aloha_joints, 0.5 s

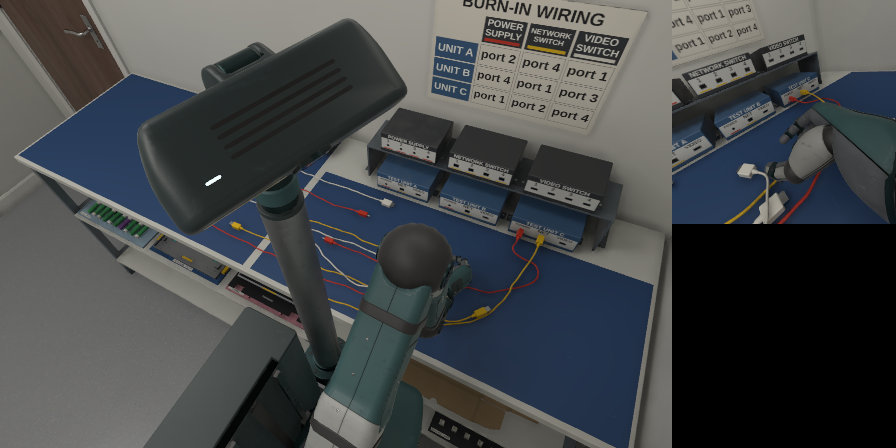R joints -87 41 131 -58 70, 50 553 906, -53 67 -52, 78 62 0, 21, tips 15 21 124, 15 73 125, 6 43 74. Torso joints 632. Base. Camera 170 -43 1819, -37 50 -78, 87 49 -10
[-1.523, 0.713, 2.287, -1.005, 1.225, 0.22, 0.015, 0.021, 0.124, 0.015, 0.073, 0.125, 0.006, 0.043, 0.074, 0.632, 0.000, 0.000, 0.000]

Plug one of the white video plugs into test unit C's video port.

[-1.549, 0.761, 2.270, -1.040, 1.232, 0.23, 0.015, 0.022, 0.124, 0.015, 0.073, 0.126, 0.006, 0.043, 0.074, 0.632, 0.000, 0.000, 0.000]
